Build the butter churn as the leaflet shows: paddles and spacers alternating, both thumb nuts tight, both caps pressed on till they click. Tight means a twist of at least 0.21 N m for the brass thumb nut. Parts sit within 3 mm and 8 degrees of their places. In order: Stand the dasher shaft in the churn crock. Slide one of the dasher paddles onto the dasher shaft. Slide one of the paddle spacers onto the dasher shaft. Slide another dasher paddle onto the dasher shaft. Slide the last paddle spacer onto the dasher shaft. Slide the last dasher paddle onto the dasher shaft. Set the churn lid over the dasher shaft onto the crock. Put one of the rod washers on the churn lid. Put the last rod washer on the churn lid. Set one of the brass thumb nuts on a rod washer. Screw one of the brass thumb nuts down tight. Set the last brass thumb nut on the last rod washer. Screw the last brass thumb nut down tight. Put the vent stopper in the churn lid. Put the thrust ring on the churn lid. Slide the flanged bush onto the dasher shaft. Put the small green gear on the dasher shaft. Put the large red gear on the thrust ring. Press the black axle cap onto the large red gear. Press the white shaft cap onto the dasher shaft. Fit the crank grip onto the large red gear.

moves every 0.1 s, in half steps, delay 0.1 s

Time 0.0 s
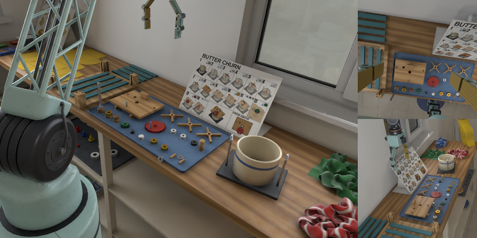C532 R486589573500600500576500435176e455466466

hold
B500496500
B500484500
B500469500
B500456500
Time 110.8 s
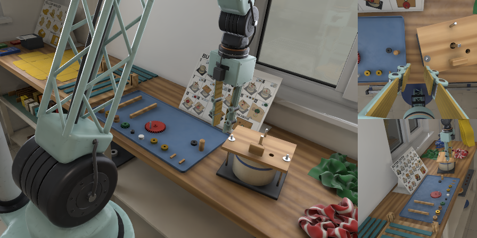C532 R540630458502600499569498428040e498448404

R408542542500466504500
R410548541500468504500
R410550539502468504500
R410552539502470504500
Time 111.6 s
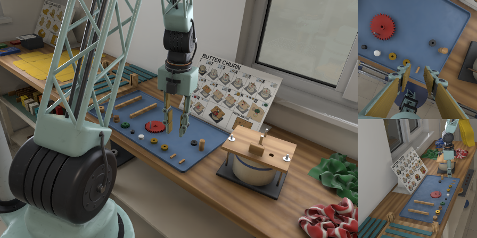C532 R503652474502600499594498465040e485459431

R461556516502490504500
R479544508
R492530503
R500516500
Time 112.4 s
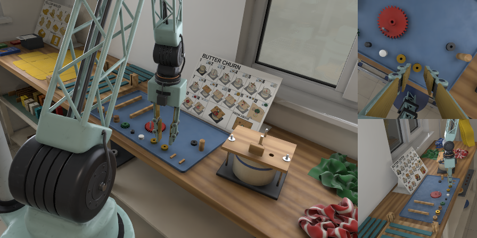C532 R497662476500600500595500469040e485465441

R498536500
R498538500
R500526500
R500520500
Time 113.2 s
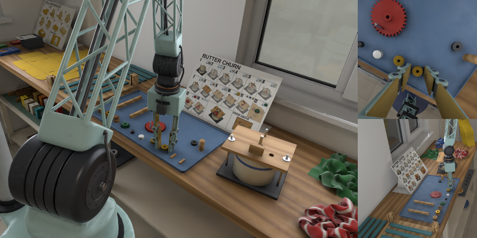C532 R497671476500600500595500469040e488472449

hold
hold
R500500500500500500460
hold
hold
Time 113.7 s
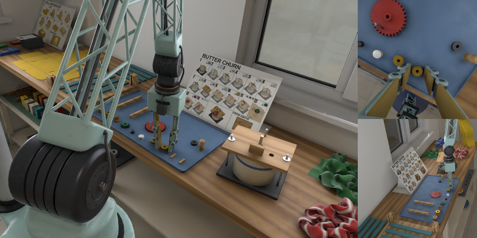C532 R497671476500600500595500469034e488472449

hold
hold
hold
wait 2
R504480500
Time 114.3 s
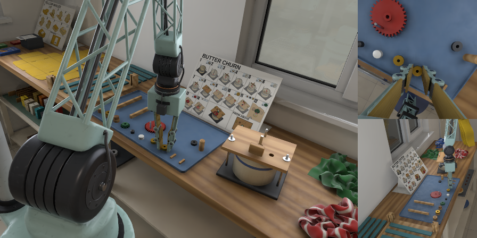C532 R497671476500600500595500469027e488472449

R514456497500498500500
R531432489498490502500
R551424483498484502500
R568426477498480500500
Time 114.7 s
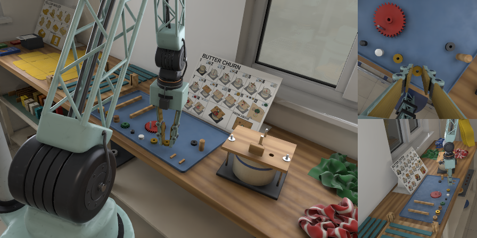C532 R502660475500600500596500474027e489463436

R578430472500476498500
R582434472498474498500
R582436472498474498500
R584436471498472496500
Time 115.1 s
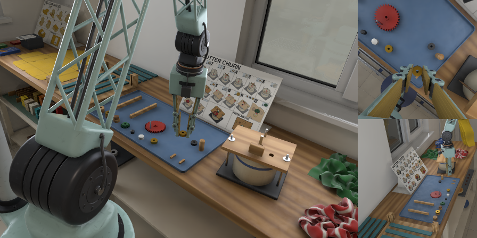C532 R518645469499600501600502491027e495455420

R583436469498472496500
R584436471498474496500
R584438471496476496500
R584440471496478496500
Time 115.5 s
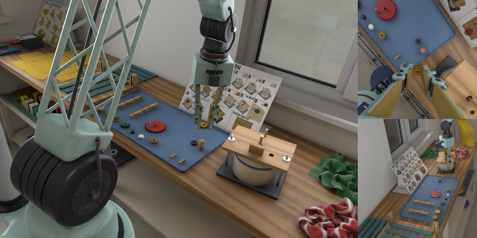C532 R536631463499600501599501511027e498449406

R580444472498480496500
R570460477498486498500
R558476480498492498500
R539498488
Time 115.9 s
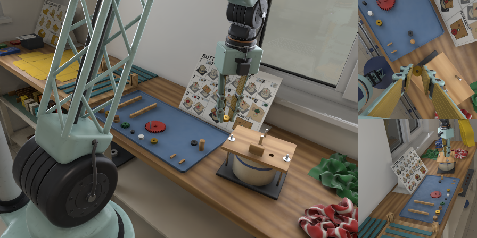C532 R552621458498600501597501524027e501448399

R519512494
R506514499
hold
R500498498500500498500
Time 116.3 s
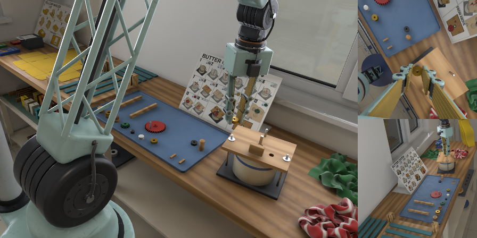C532 R556622457499600500597501525027e503449400

hold
hold
hold
R501518494
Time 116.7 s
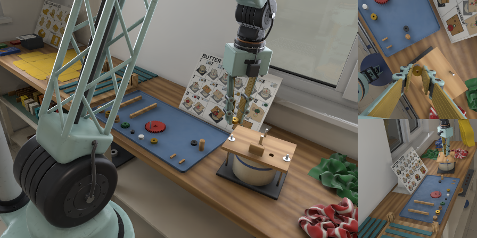C532 R556622457500600500597500525027e503448400

R501534488
R501544490
R501538494
R502530498
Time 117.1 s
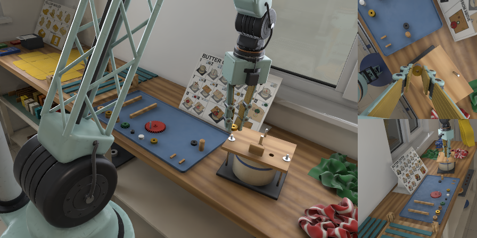C532 R556629455500600500597500525027e506451402

R500522498
R498516500
R500514500
hold
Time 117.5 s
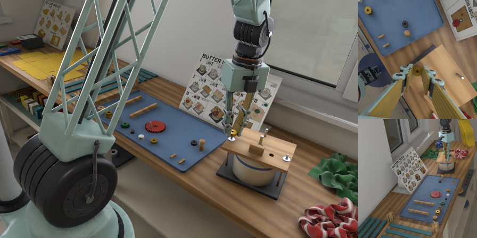C532 R556635454500600500597500525027e509453406

hold
hold
hold
R500504502
R500510502
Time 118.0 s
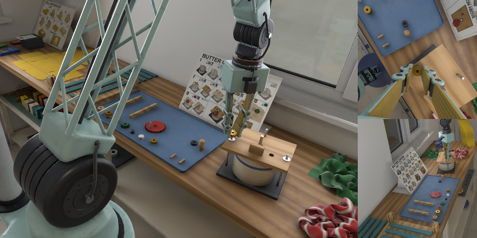C532 R556635454500600500597500525027e510453406

R500512500
R500508498
R500504500
hold
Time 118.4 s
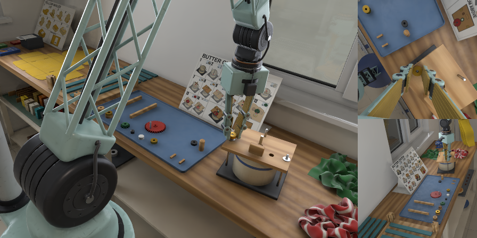C532 R556636455500600500597500525027e511454407

hold
R500500500
hold
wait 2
R500502500500534500504
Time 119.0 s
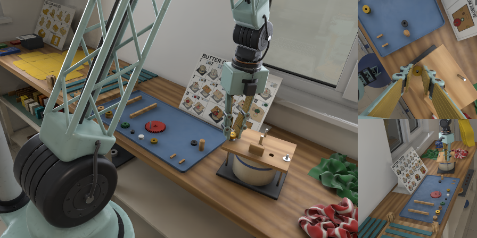C532 R556636455500600500597500525027e511454407

R500502500500570500500
R500502500500582500500
R500502500500582500500
R500502500500582500500
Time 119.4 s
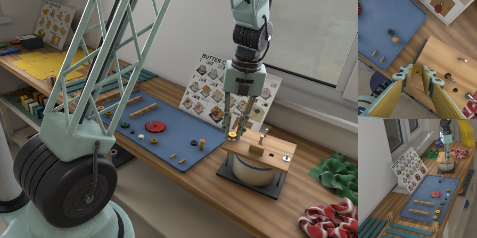C532 R556636455500600500597500477027e511454407

R500502500500582500500
R500502500500582500500
R498502500500582500500
R498502500500582500500
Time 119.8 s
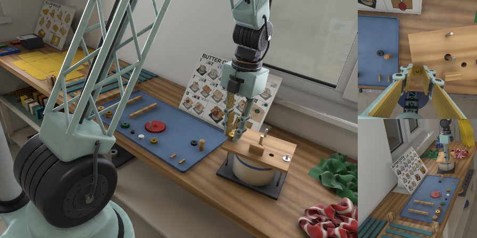C532 R556637455500600500565500424027e511454407

R498502500500580500500
R498502500500580500500
R498502500500582500500
R498502500500582502500
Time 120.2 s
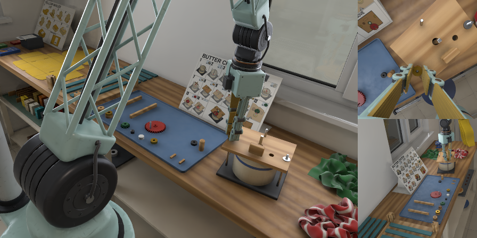C532 R556637454500600500502500400027e510454407

R498502500500582502500
R498502500500582500500
R498502500500582500500
R498502502500580502500
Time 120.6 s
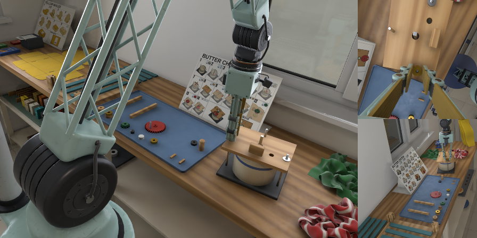C532 R556637454501600500443500418027e510454407

R498502502502582502500
R498502502502582500500
R498502502500582500500
R500502502500582500500
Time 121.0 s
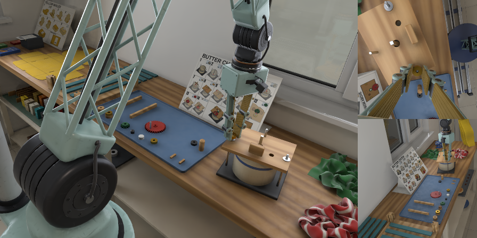C532 R556637454500600500406500466027e511454407

R500502502502582500500
R500502502502580500500
R500502502500580500500
R500502502500576500500
